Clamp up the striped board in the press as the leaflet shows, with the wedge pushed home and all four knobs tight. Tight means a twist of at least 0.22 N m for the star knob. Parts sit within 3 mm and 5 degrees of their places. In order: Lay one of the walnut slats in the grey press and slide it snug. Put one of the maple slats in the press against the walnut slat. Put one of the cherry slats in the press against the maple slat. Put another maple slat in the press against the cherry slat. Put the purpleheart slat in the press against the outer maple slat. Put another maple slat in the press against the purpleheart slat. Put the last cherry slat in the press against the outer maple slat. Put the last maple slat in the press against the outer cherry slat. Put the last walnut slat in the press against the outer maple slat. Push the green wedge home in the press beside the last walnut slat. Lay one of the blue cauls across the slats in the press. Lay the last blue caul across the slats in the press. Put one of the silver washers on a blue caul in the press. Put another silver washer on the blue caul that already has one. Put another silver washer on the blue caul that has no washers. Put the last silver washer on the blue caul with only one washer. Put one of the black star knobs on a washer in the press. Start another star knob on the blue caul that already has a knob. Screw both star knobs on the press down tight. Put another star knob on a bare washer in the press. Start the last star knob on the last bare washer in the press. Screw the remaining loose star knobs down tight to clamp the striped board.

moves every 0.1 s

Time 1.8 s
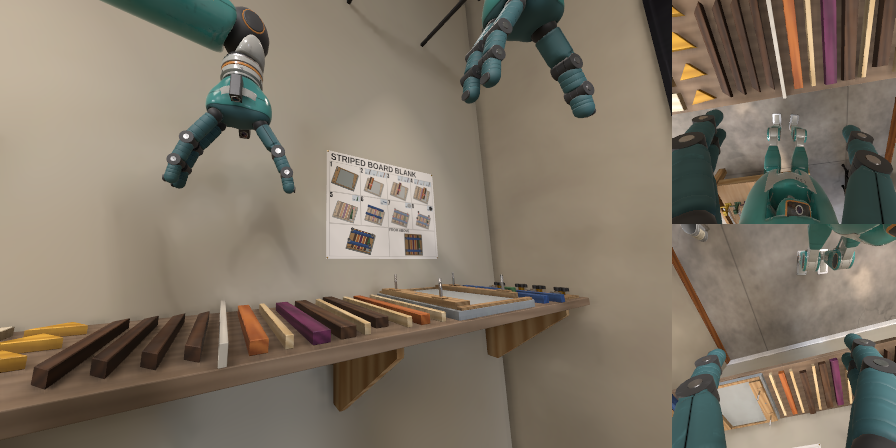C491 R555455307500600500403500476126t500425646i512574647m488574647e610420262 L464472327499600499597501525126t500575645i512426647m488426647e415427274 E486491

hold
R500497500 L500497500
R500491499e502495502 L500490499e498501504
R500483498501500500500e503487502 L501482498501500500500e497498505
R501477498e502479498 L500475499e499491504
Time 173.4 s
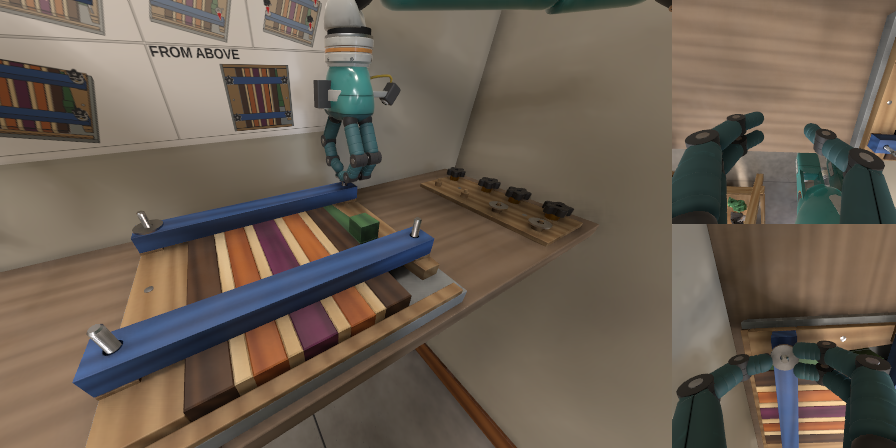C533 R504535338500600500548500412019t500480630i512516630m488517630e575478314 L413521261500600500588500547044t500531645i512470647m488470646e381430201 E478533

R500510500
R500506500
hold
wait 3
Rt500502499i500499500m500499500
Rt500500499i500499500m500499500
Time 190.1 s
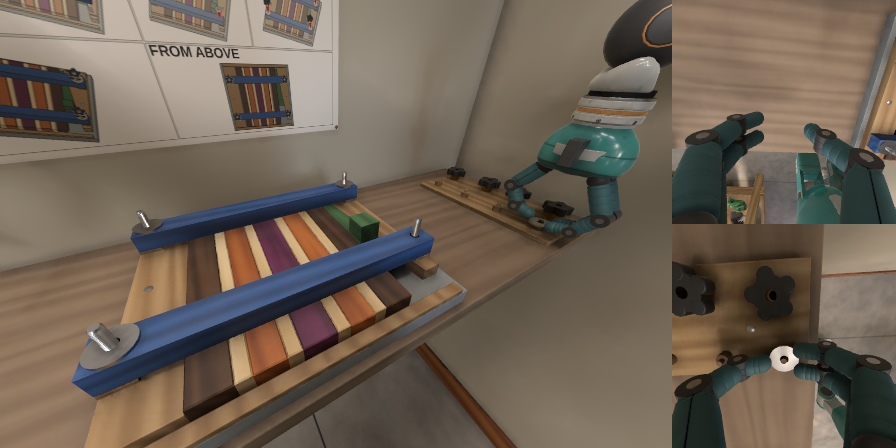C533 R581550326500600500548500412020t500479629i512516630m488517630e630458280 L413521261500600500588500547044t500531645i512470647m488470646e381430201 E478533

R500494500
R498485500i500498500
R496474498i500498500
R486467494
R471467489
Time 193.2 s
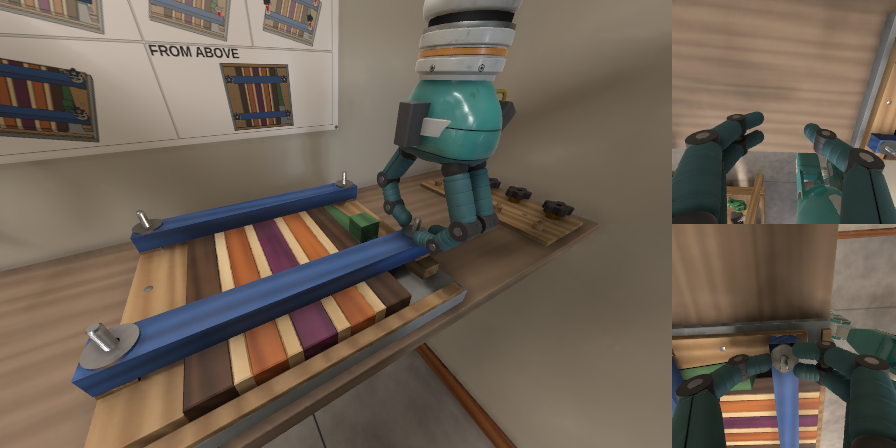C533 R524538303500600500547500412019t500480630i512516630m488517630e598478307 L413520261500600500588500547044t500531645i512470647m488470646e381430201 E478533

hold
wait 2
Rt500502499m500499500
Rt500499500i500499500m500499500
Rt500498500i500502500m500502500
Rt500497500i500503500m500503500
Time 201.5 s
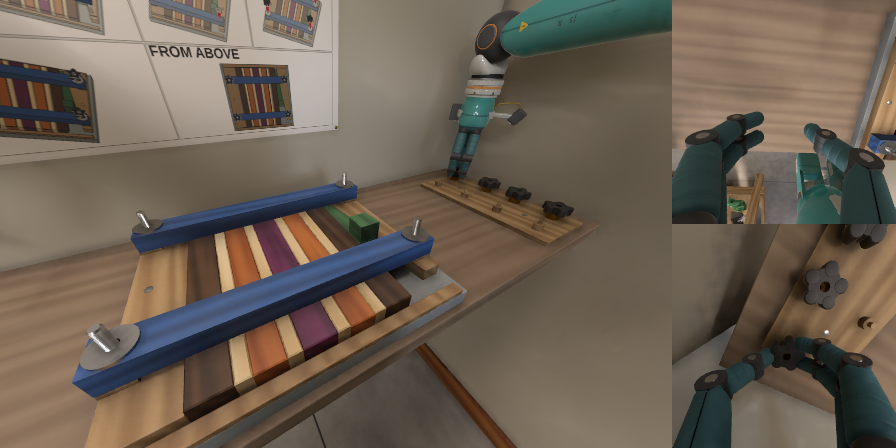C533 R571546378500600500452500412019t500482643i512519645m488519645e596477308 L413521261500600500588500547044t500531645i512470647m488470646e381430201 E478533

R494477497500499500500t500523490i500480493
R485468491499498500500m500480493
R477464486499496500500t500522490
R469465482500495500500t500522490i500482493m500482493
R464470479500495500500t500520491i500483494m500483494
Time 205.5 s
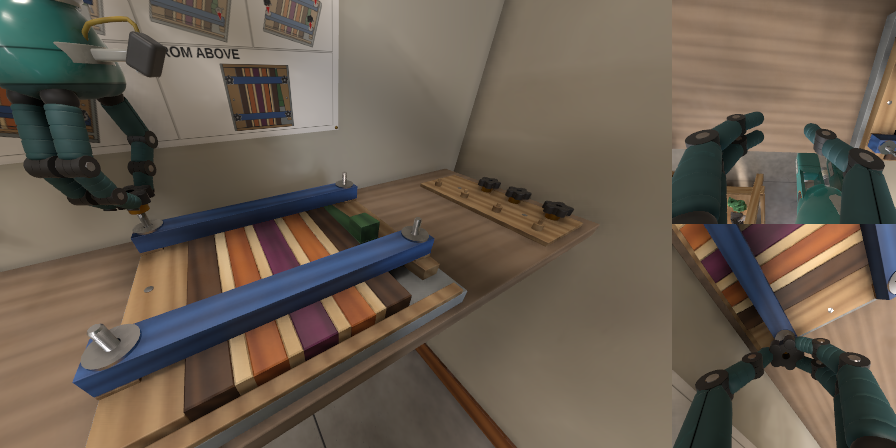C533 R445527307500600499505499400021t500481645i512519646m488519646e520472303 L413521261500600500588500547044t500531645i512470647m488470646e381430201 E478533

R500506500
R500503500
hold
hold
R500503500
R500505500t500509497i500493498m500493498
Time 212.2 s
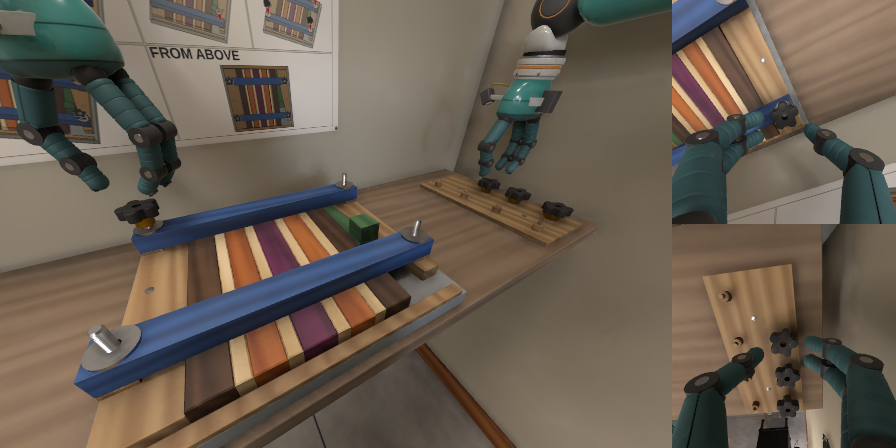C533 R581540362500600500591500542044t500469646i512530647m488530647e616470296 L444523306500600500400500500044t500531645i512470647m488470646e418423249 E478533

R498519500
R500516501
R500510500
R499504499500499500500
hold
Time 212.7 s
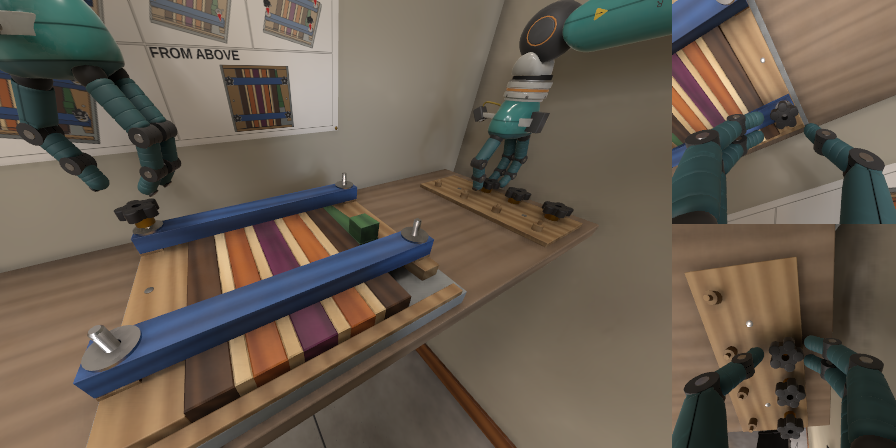C533 R581546362500600500591500542044t500469646i512530647m488530647e615473297 L444523306500600500400500500044t500531645i512470647m488470646e418423249 E478533

R500500500
Rt500504500i500496500m500496500
Rt500511500i500488500m500489500
Rt500508498i500494499m500494499
Rt500502500i500498500m500498500
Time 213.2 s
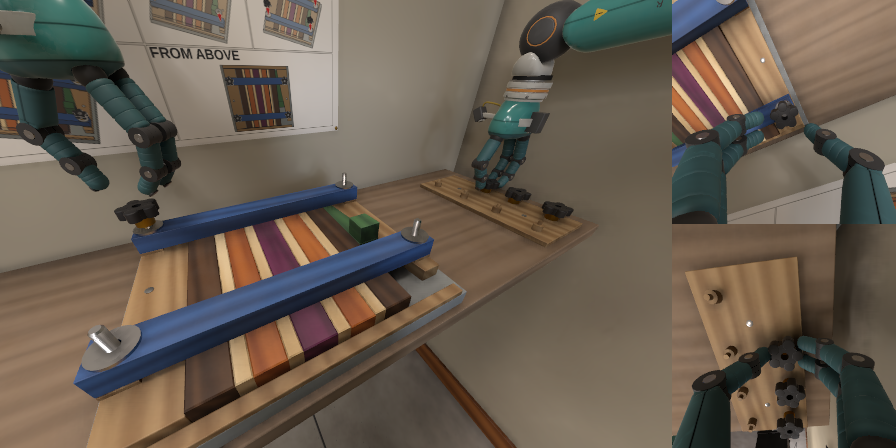C533 R581546362500600500591500542028t500477645i512523646m488523646e615473297 L444523306500600500400500500044t500531645i512470647m488470646e418423249 E478533

Rt500502500i500498500m500498500
Rt500515495i500488497m500488497
Rt500528487i500478492m500478492
Rt500530484i500476490m500476490
R500498500t500524488i500480492m500480492
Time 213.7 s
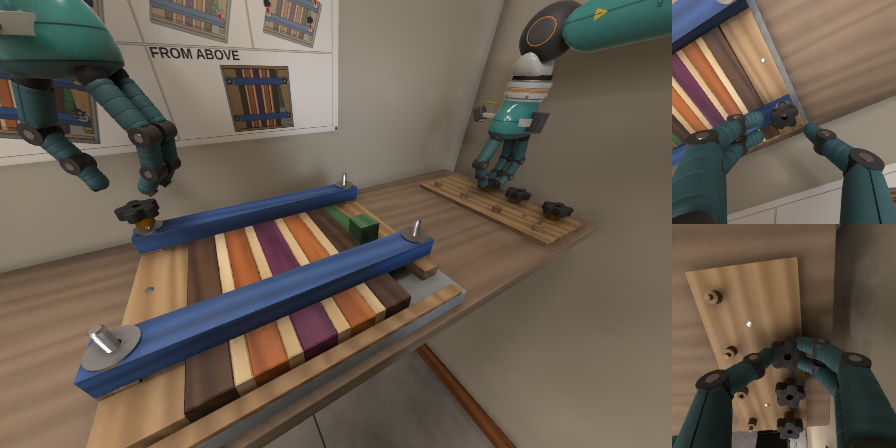C533 R581546362500600500591500542019t500483643i512519646m488519646e615473297 L444523306500600500400500500044t500531645i512470647m488470646e418423249 E478533

R500491500t500522490
R497481499500498500500t500521491i500481493m500482493
R488471496500489500500t500520492i500482494m500483494
R477465493500478500500t500519492i500483494
R467464490500469500500t500518493i500484495m500484495
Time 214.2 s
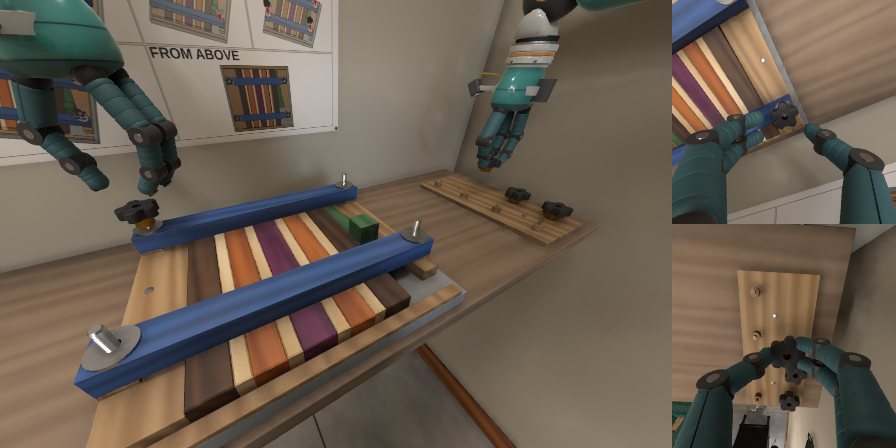C533 R574533360500600500579500561019t500482644i512519646m488519646e615468297 L444522306500600500400500500044t500531645i512470647m488470646e418423249 E478533

R460467488500464499500t500517493i500486495m500486495
R454474486500461499500t500516494m500487496
R451481486499460500500t500514494i500488496m500488496
R449489485499460500500t500513495m500489497
R448496484500461500500i500490497m500490497
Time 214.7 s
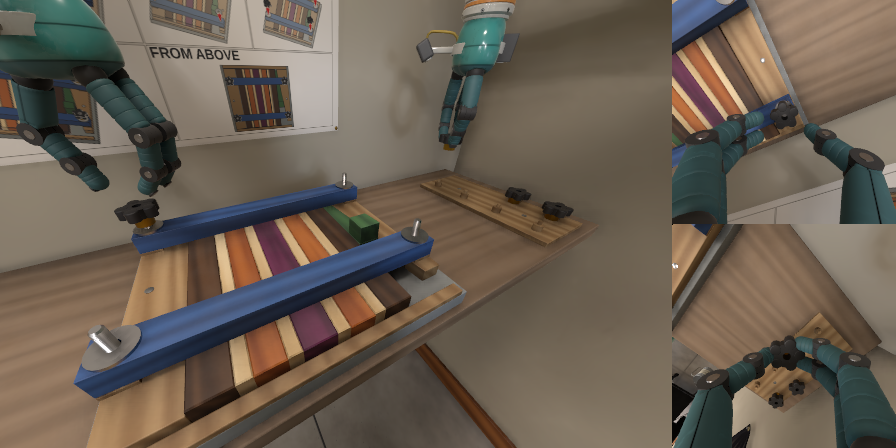C533 R548522352500600500517500598020t500482644i512519646m488519646e606467303 L444523306500600500400500500044t500531645i512470647m488470646e418423249 E478533

R447500484500462500500t500512496e472503516
R447501484500462500500
R447501484500462500500t500511496i500491497m500491497
R448501485500462500500
R449501485500463500500t500510496i500492497m500492497
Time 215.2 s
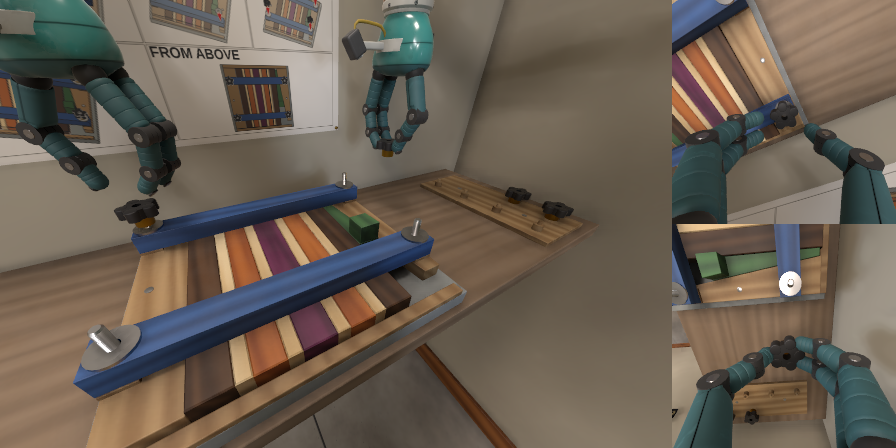C533 R519523343501600500448501586020t500482645i512519646m488519646e589469312 L444522306500600500400500500044t500531645i512470647m488470646e418423249 E478533

R451501485500465500500
R462501489500473501500
R474500492501481501500
R488500496501491500500
R497500499500497500500
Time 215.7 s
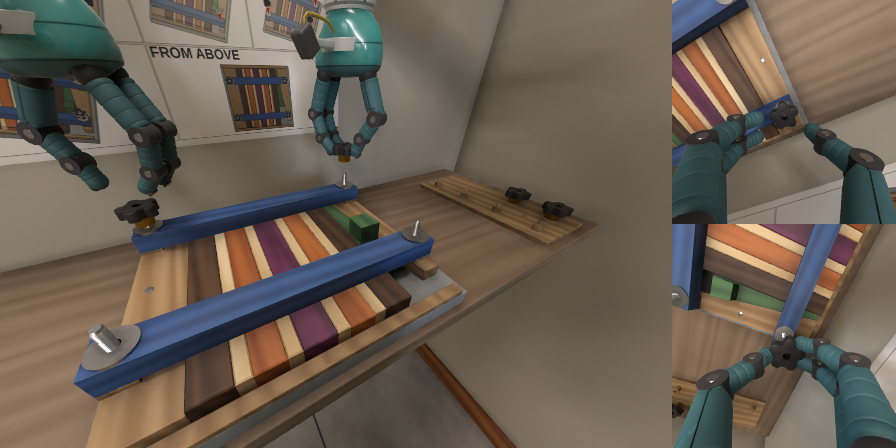C533 R505523339501600500421500561020t500481645i512519646m488519646e575471315 L444522306500600500400500500044t500531645i512470647m488470646e418423249 E478533

hold
R500500500
hold
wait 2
R500502500500498501500 L499503499500502500500
R501503500500495501500 L499508499500504500500
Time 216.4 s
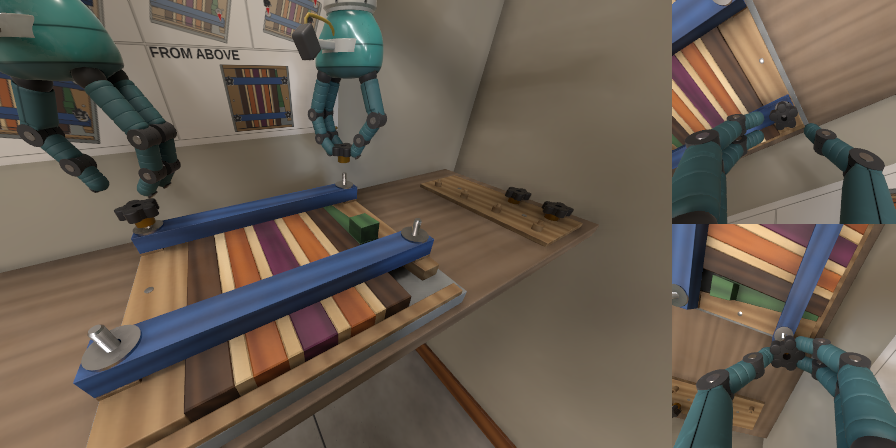C533 R505523339500600500419500559020t500481645i512519646m488519646e575471315 L444523306500600500400500502044t500531645i512470647m488470646e417423249 E478533

R501504499500494501500 L498514499500504500500
R501504499499493501500 L499516499500503500500
R501505499499493501500 L499515499
R501505500500493501500 L500512500
R500506500500493501500 L500507500
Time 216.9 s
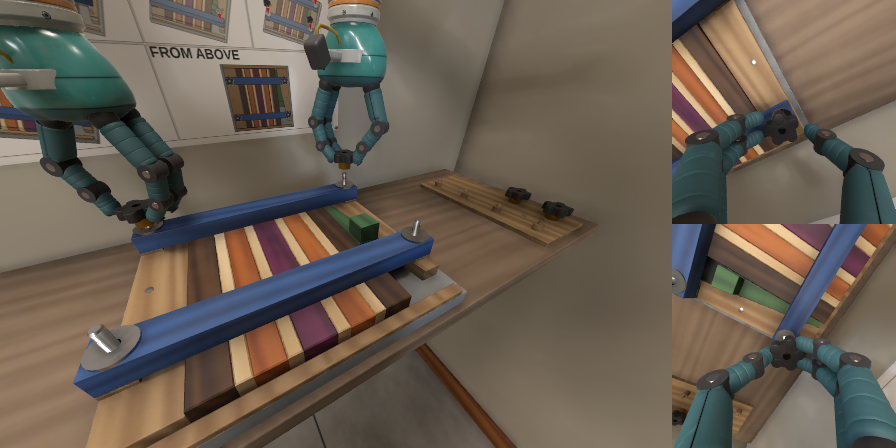C533 R505526338498600499412499548020t500481645i512519646m488519646e576472314 L444531306500600500400500505044t500531645i512470647m488470646e417427252 E478533

R500507499499494501500
R500508499
R500507500
R500504500
R500502500t500512495i500491497
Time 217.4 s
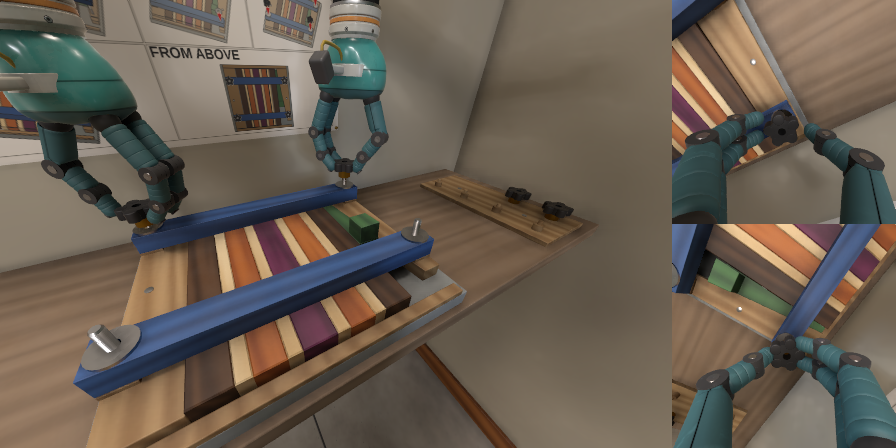C533 R505529338497600498411499545020t500482645i512519646m488519646e577474314 L444531306500600500400500505044t500531645i512470647m488470646e417428252 E478533

hold
R500500500
R500500500 Lt500496500i500504500m500504500
R500502500t500510496 L500500500500502500500t500489500i500511500m500511500
R500505500 L500500500500503500500t500492498i500507499m500506499
R500507500t500509497i500492498m500492498 L500500500500504500500t500498500i500502500m500502500
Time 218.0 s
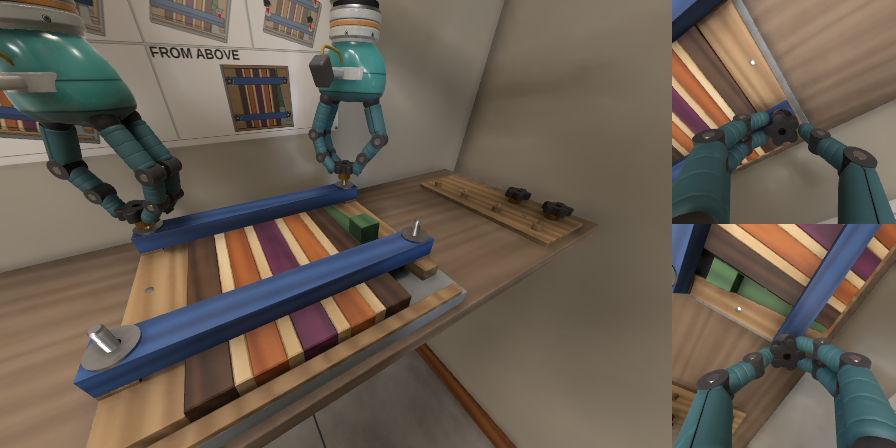C533 R505530338497600498411499545020t500482644i512519646m488519646e577475314 L444531306500600500400500508029t500523645i512477647m488477646e417428252 E478533

R500506500500502500500 L499500500500506500500t500498500i500502500m500501500
R500504500500511500500m500493498 L499500500500510500500t500488497i500510498m500509498
R500502500499523500500i500493498 L500501500500517500500t500480493i500516495m500516495
R500502500498537499500t500508497m500494498 L500501500500532500500t500485494i500512496m500513496
R500502500498549499500i500494498m500494499 L500500500501546500500i500511496m500512496
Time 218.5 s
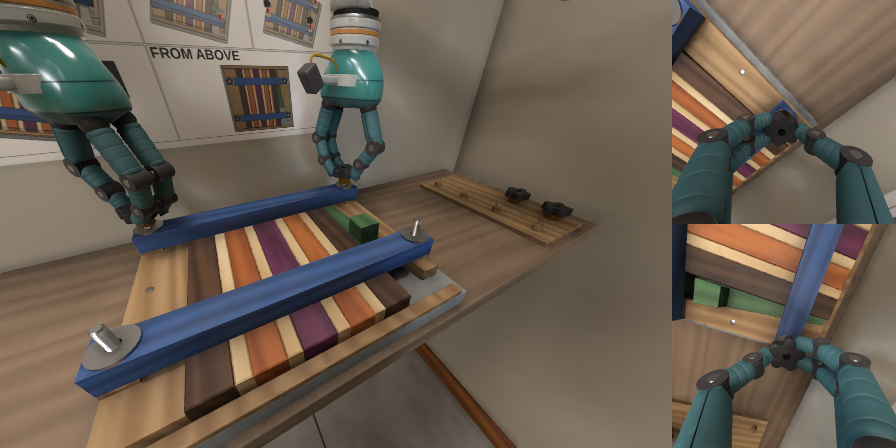C533 R505532338497600498429499571021t500481645i512519646m488519646e577476314 L444531306500600500407500537022t500519644i512481646m488480646e414430251 E478533

R500502500498554499500m500495499 L500500500501553501500t500485494i500513496m500513496
R501502500498556499500 L500500499500555501500
R501502501498555499500t500509497m500495499 L500500499500554501500t500484494
R502502501498556499500 L499500499500555501500e492508499
R502502501497555499500 L499500499500554501500
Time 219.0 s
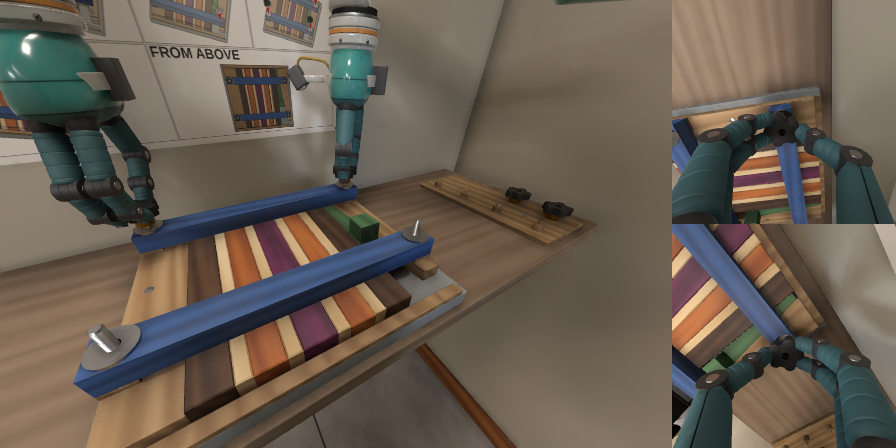C533 R504531338497600499511502599021t500480645i512519646m488519646e577477314 L444531306500600500471500596021t500519644i512481646m488481646e409435251 E478533

R502502501497556499500 L498500499500554501500t500485494i500511496m500511497
R502502500497556499500 L498500499500555501500t500486495i500509497m500509497
R503502500498555499500 L498500499500554501500t500487495e494507498
R503502500498555499500 L497500499500554501500t500488496i500508498m500508498
R503502499497556499500i500497499m500497499 L497500500501554501500i500507498m500507498
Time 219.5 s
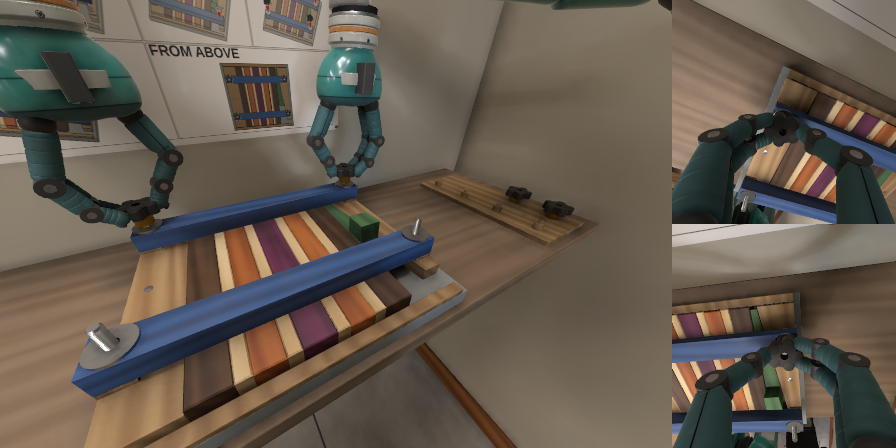C533 R504531338496600499594504533021t500479645i512518645m488518645e576478314 L444530306500600500573500568022t500520645i512482646m488481646e406440250 E478533

R502502499497556499500 L497500500501554501500t500488496
R502502499497556499500 L497500500500555501500t500489496i500506498m500506498e496506498
R502502499497555499500 L497500500500555501500i500505498
R502502499497555499500 L497500500501554501500t500490497m500505499
R502502499497555499500 L497500500501554501500
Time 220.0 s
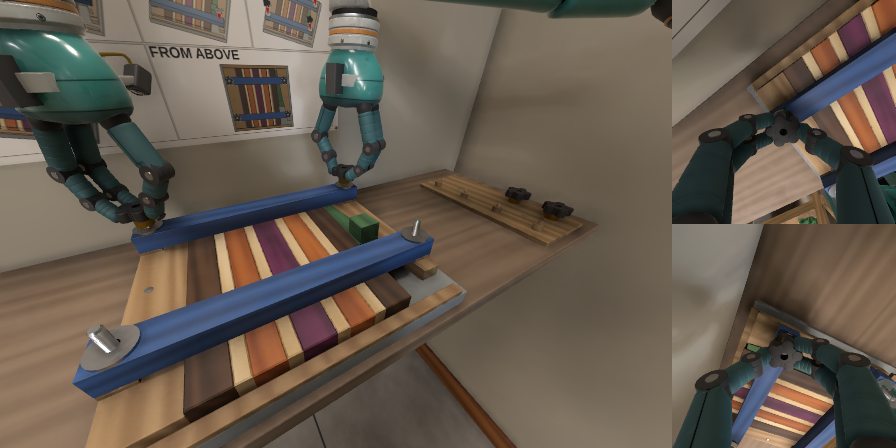C533 R504531338496600499584502445021t500479645i512517645m488518645e576480313 L444531305500600500599500484022t500521645i512482646m488481646e403445249 E478533

R502502499497555499500e500508499 L497500501500554501500i500504499m500504499e497505500
R502502498497556498500 L497500501500554501500
R502502498497555498500t500512496i500497500 L497500501501554501500t500491497i500503499
R502501498497555499500 L497500501501554501500m500503499
R502501498497555499500 L498500501501554501500e498504499
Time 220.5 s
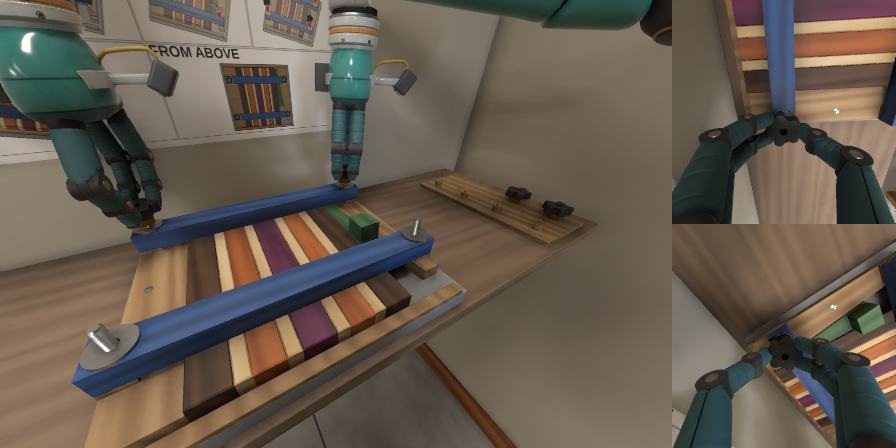C533 R505531339497600499487498401021t500480645i512518646m488518646e575483313 L444530305501600500529500404022t500521645i512482646m488481646e401448249 E478533

R502502498497555499500 L498500501501554501500t500492497i500502499
R501502498497556499500 L498500501501551501500i500503499m500503499
R501501497497555499500t500509496m500496499 L498500501501532501500t500492497
R500501497497555499500t500508497e498510498 Lt500490497i500505499m500505499
R500501498497555499500 L498500502500502500500t500489496i500506498m500506498
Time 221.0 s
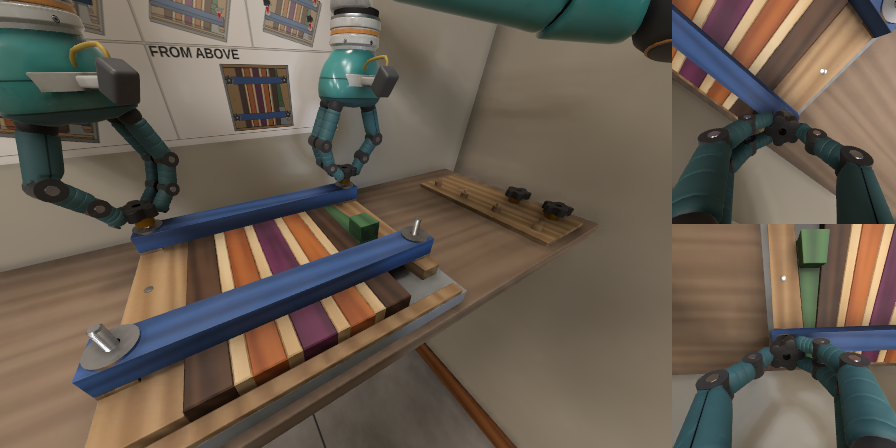C533 R505531338497600499409497459021t500481645i512519646m488520646e575486312 L444531305500600500462500408022t500520645i512481646m488481646e400450249 E478533

R500501498498551499500
R500501499499533500500 Lt500490497
R500501499499512500500
hold
hold
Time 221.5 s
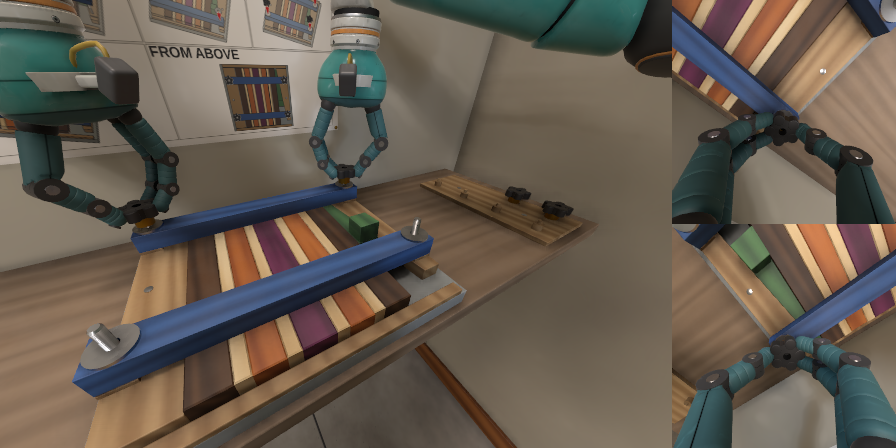C533 R505531338497600499400497507021t500481644i512520646m488520646e574488312 L444531305500600500461500408022t500520645i512481646m488481646e400450249 E478533

R499500499500498500500t500506498i500496499m500496499 L499499501501497500500t500493498i500504499m500504499
R499499499500496500500t500502500i500499500m500499500 L499499501501495500500t500498500i500501500m500501500
R499499499500493500500t500499500i500501500m500501500 L499500501500493500500t500501500i500499500m500499500
R499499499500488500500t500498500i500502500m500502500 L499500501500487500500t500502500i500498500m500498500
R499499499501472500500t500497500i500504500m500504500 L499500501500471500500t500503500i500496500m500497500e503494501
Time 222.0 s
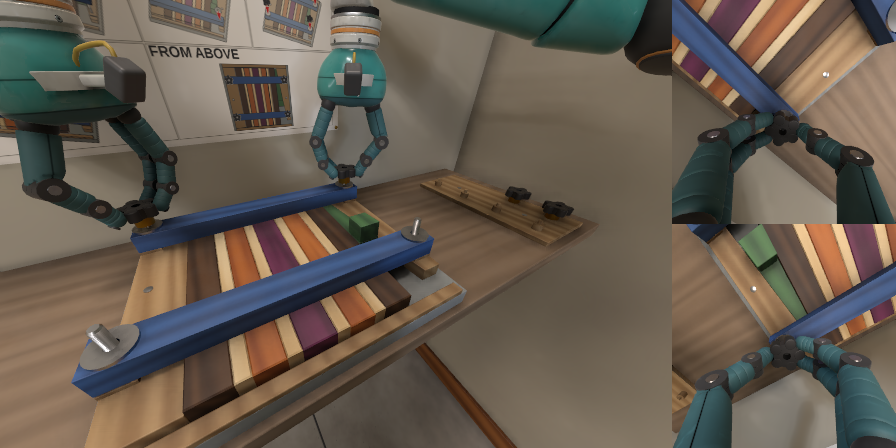C533 R505531338497600498400497497024t500480645i512521647m488521646e574488312 L444531305500600500471500404025t500522645i512480646m488480646e400450249 E478533

R499500499502456500500t500496500i500505500m500505500 L499500501500456500500t500504500i500495500m500495500
R500500499502448501500t500490500i500510500m500510500 L499500501500448500500t500509500i500489500m500490500
R500500500501448501500t500490500i500508500m500509500 L500500500500447499500t500510500i500490500m500492500
R500499501502449500500t500492500i500505500 L501499500500449499500t500509500e503492501
R500500500502447501500t500497500m500501500 L501500500499448499500t500502500i500498500
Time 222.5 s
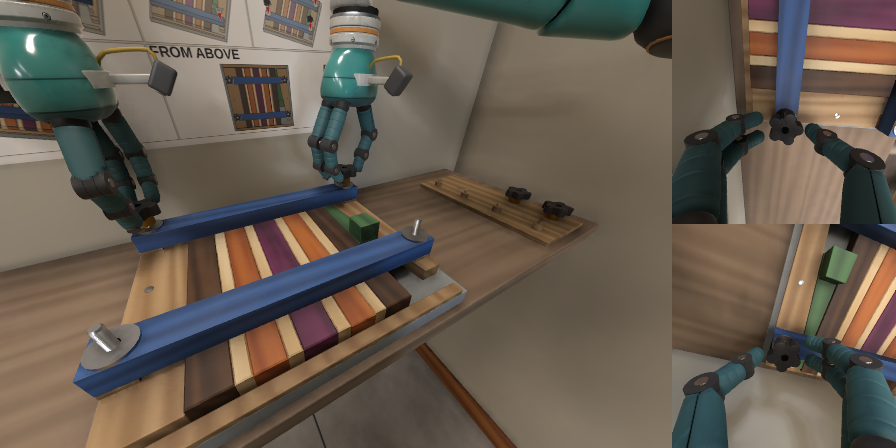C533 R505531338497600498433497426044t500469645i512530647m488531647e575484313 L444530306500600500549500413045t500532645i512469647m488471646e402447249 E478533

R500500500502448501500 L501501500499448499500t500499500i500501500
R500500500502448501500t500501500m500498500 L500500500500448500500
R500500500502448501500 L500500500500448500500e504491500
R500500500502448501500 L500500500500448500500t500499500
R500499500502448501500 L500499500500448500500
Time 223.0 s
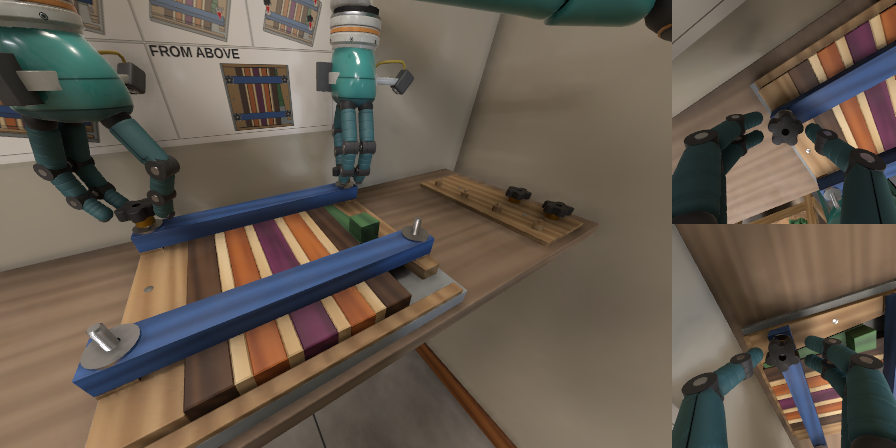C533 R505531338497600498524499403045t500468645i512531647m488531647e576482313 L444530306500600500600500491046t500532645i512469647m488470646e404443250 E478533

R500500500502448500500 L500501499500448499500
R500501500502448500500 L500500500500449499500e505492501
R500500500502448501500 L499500500499449499500
R500500500502448501500 L500500500499448499500
R500500500502448501500 L501500500500448500500
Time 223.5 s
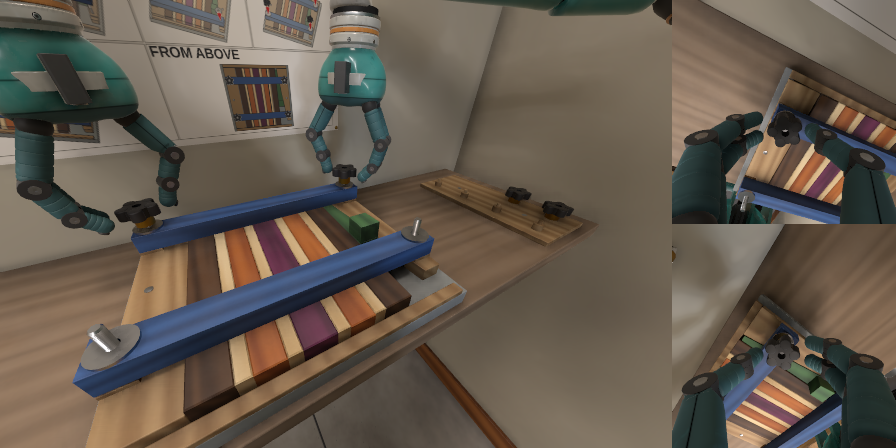C533 R505531338497600498597502474045t500468645i512531647m488531647e576479314 L444531305500600500556500583046t500532645i512469647m488470646e406440250 E478533

R500500500502449501500 L500500500500449500500e508489502
R501500500502449501500 L500500500500449499500
R500500500502447501500 L500500500500447499500
R500499500502447501500 L500499500499448500500
R500500500502448501500 L500500500499448500500
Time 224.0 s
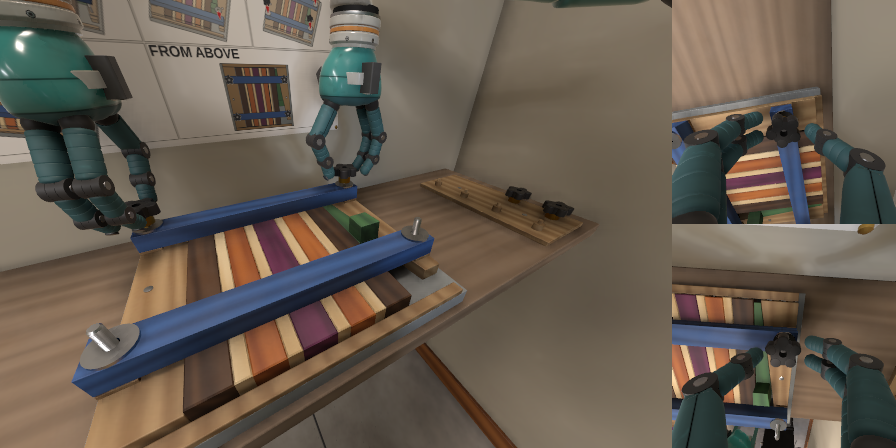C533 R505531338497600498582503558045t500468645i512531647m488531647e577477314 L444530305500600500473500596046t500532645i512469647m488470646e409434250 E478533

R500500500502448501500 L500500500500448499500e510489502
R500500500502448500500 L501500500500448499500
R500500500502448500500 L500500500500449500500
R500500500502448501500 L500500500500449500500
R500500500502452501500 L500500500500451499500
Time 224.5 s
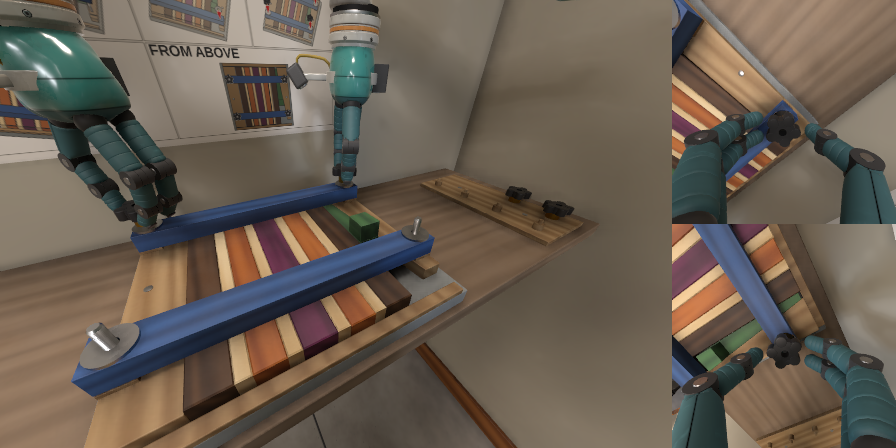C533 R505531338497600498488501599045t500468645i512531647m488531647e577476314 L444530305500600500403500523046t500532645i512469647m488470646e415428251 E478533

R500500500501470501500 L500500500500470499500
L500500500500489500500
R500500500500498500500
hold
Rt500503500i500496500m500496500 Lt500496500i500504500m500504500
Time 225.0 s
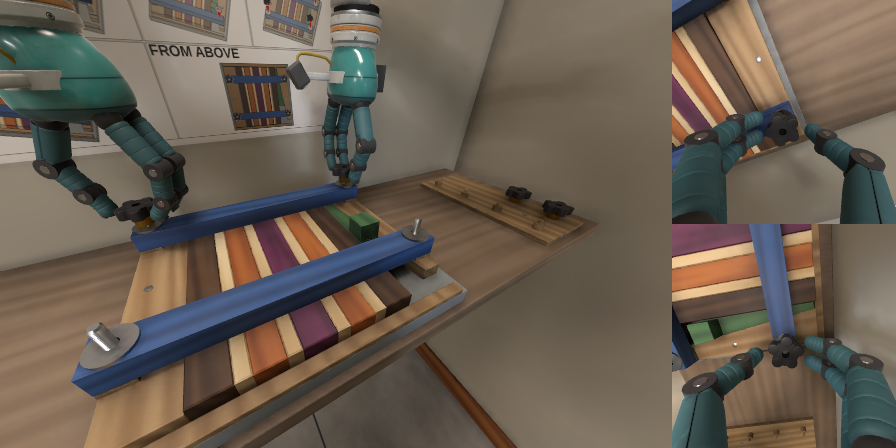C533 R505531338497600498462500593045t500468645i512531647m488531647e577475314 L444530305500600501400500496046t500532645i512469647m488470646e417427252 E478533

R500500500500502500500t500511500i500488500m500488500 L500500500500501500500t500488500i500512500m500511500
R500500500500503500500t500503500i500499500m500499500 L500500500500503500500t500491498i500507499m500506499
R500500500500504500500t500509498i500493498m500493498 L500500500500504500500t500498500i500502500m500502500
R500501500499506500500t500517493i500485495m500487495 L500500500500506500500t500498500i500502500m500502500
R500500500499511500500t500528487i500476491m500477491 L500500500500511500500t500484495i500512497m500513497
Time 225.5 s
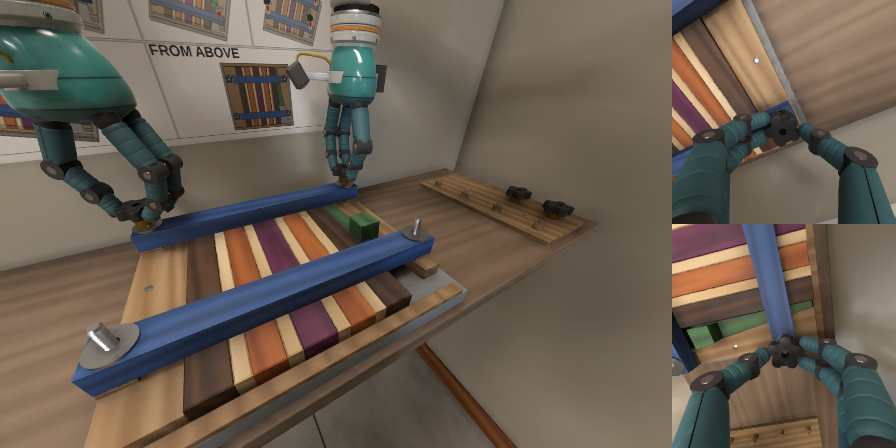C533 R505531338497600498468501595027t500478644i512524646m488521645e577476314 L444530305500600501400500502032t500525645i512477646m488475646e416427252 E478533

R500500500499518499500t500521491i500480493m500485495 L500500500500518500500t500472487i500522492m500522492
R500499500499533499500t500519493i500481494m500487496 L500500500500533500500t500467483i500525489m500527489
R500499500499547499500 L501499500500547500500t500474487i500520491m500520492
R501499500498554499500 L501499500500554501500t500476489i500519493m500517494
R501500500498556500500i500483494 L501499499500556501500t500478491i500518494m500516495e492509499
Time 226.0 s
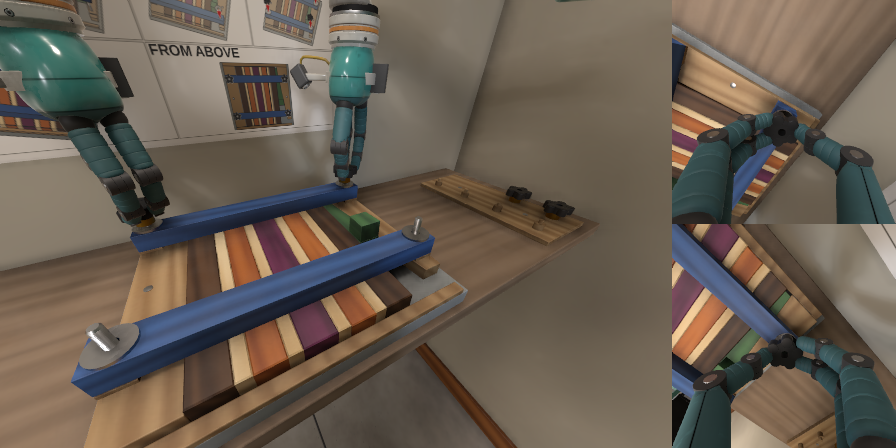C533 R505531338497600498534503594022t500480644i512521646m488518645e577476314 L444530306500600500423500564020t500518644i512482645m488482645e412432251 E478533

R501500500498556500500 L500499499500555501500t500480491i500517494m500514495
R501500500498556499500t500522490i500481493m500486495 L500499499500556501500t500481492i500515495m500513496
R501500500498556499500t500524489i500480493m500485495 L499499499501556501500t500483493i500513495m500511496
R501500500498556499500t500525488 L499499498501556500500t500484494i500512496m500510497
R502500500497555499500t500524489i500481493m500486495 L499499498500555501500t500486495i500511496m500509497e494507498
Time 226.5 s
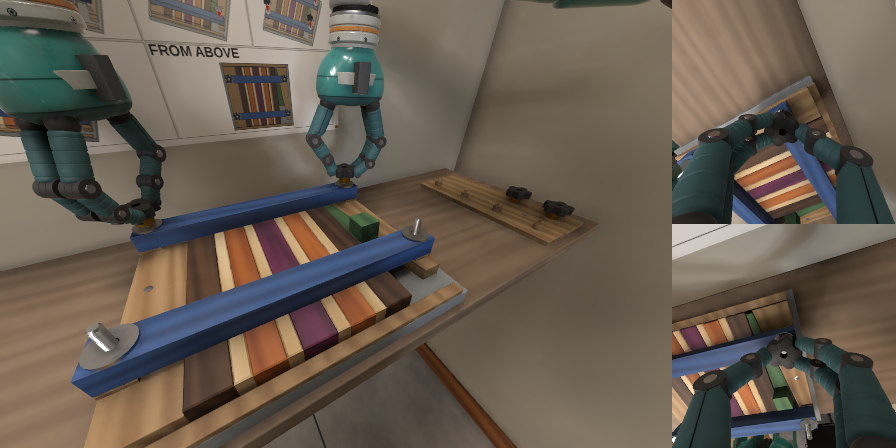C533 R504531338497600499598503518022t500480644i512520645m488517645e577478314 L444530306501600500516499599021t500520644i512482646m488482645e407438250 E478533

R502500500497555499500t500523490i500483494m500487495e499507499 L499500499500555501500t500486495i500509497m500507498
R502500499497556499500t500521491i500489496m500488496 L498500499500556501500t500487495i500508497m500506498
R502500499498556499500t500519492i500490497m500490496 L498499499501556501500t500488496
R502500499498556499500t500518492i500491497 L498499499501555501500t500489496i500507497m500505498e495506498
R502500499497556499500t500517493i500492497m500491497 L498499499500555501500i500507498m500504499
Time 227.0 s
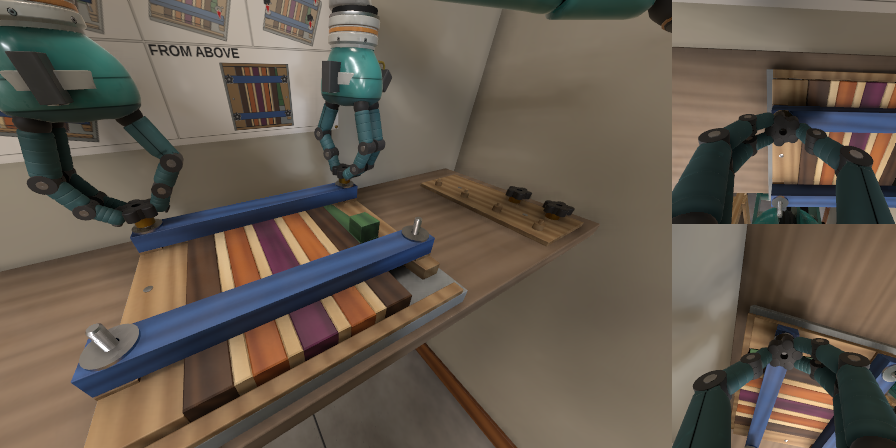C533 R504531338497600499566501425020t500480644i512517645m488517645e576481313 L445530305501600500593499537021t500520645i512482646m488482645e404442250 E478533

R502500499497555499500m500492497 L498500500500555501500t500490496i500506498
R502500499497555499500t500516494i500492498 L498499500501556501500
R502500498497556499500 L497499500501556501500t500490497e496505498
R502500498497556499500 L498499500500555501500
R502500498497555499500t500515494i500492497 L498499500500555501500
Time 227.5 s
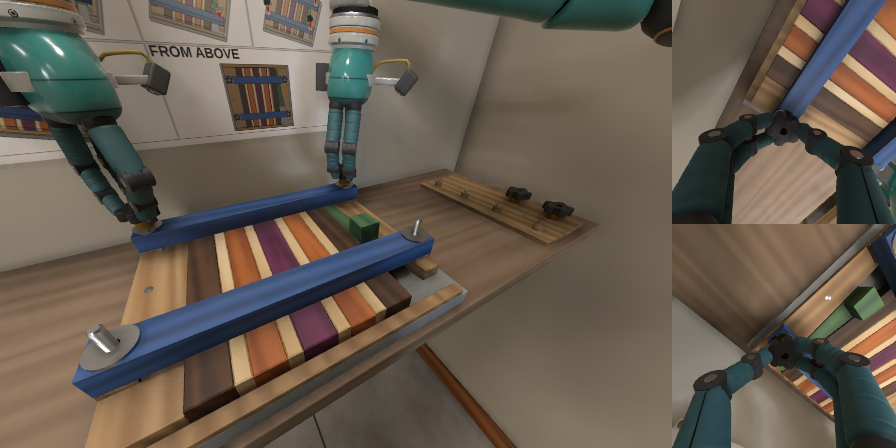C533 R505531338497600499470498405020t500480644i512518646m488518645e576483313 L444531305500600500580500439022t500521645i512482646m488482646e402446249 E478533

R502500498497556499500t500514494 L498499500501556501500m500503499e497505499
R501500498497556499500t500513495i500492497 L498499501501556501500t500490497i500505498
R501500498497555499500i500492497e498510498 L498499501501555501500
R501499498497555499500 L498499501501555500500t500491497m500503499
R500499498498552500500 L498499501501552500500t500492497
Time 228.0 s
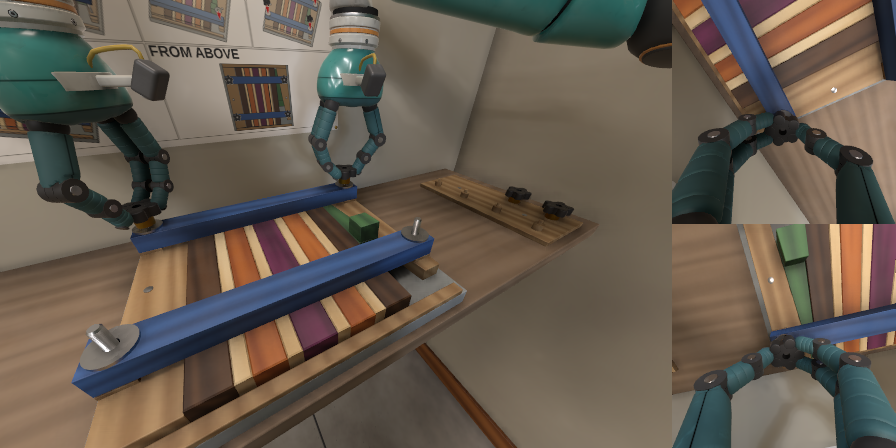C533 R505531338498600498403497477020t500481643i512519646m488519646e574487312 L444531305500600500489500401022t500520645i512482646m488481646e400450249 E478533

R500499498499533500500t500515495i500488497m500487496 L499499501501533501500m500503499
R500499499499512500500 L499499501501512501500e501497501
L499499501500502500500
Rt500513495i500488496m500488496 Lt500491497i500507498m500504499
Rt500511496i500490497m500489497
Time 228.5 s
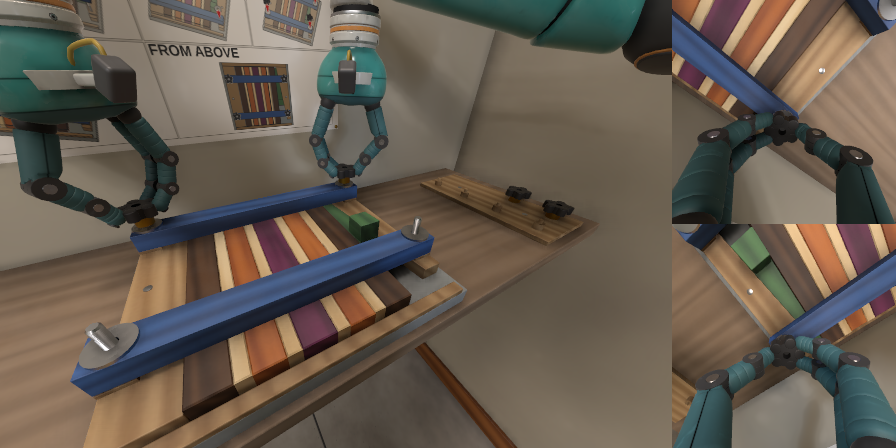C533 R505531338497600498400498507020t500482644i512519647m488519646e574488312 L444530305500600499460500408022t500520645i512481646m488481646e400450249 E478533

Rt500508498i500493498m500493498 Lt500493498i500506498
R499500499500498500500t500503499i500498499m500497499 L499499501501498500500t500498499i500502499m500501499
R499500499500496500500t500499500i500501500m500501500 L500500501501496500500t500501500i500499500m500499500
R499500499500493500500t500498500i500502500m500502500 L500500501500492500500t500502500i500498500m500498500
R499500499500488501500t500497500i500503500m500503500 L499500501500487500500t500503500i500496500m500496500
R499500499501472501500t500496500i500504500m500505500 L499500501500472500500t500504500i500495500m500495500
